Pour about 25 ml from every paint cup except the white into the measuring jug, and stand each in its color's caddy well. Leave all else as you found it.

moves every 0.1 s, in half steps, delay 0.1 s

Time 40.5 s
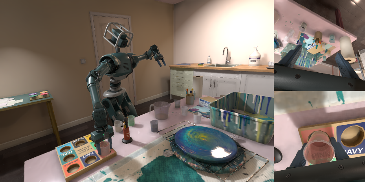C516 R449632416500600500426500433055e429541478 L567545631540587470559500580087e532517718

hold
R500502500500500500500
hold
hold
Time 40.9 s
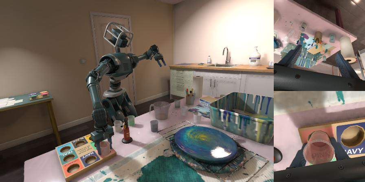C516 R449632416500600500426501433055e428540478 L567545631540587470559500580087e532517718

hold
hold
R500500500
hold
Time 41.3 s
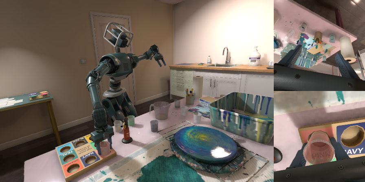C516 R449632416500600500426500433055e428540478 L567545631540587470559500580087e532517718

hold
hold
R500500500500500500515
hold
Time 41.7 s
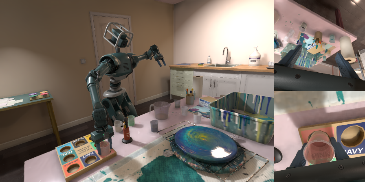C516 R449632416500600500426500433058e428540478 L567545631540587470559500580087e532517718

hold
hold
hold
R500494500
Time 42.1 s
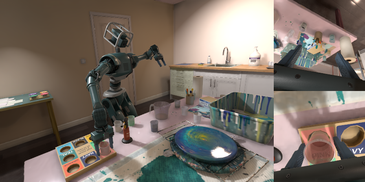C516 R449632416500600500426500433070e428540478 L567545631540587470559500580087e532517718

R500484500
R500466500
R500448500
R501428498
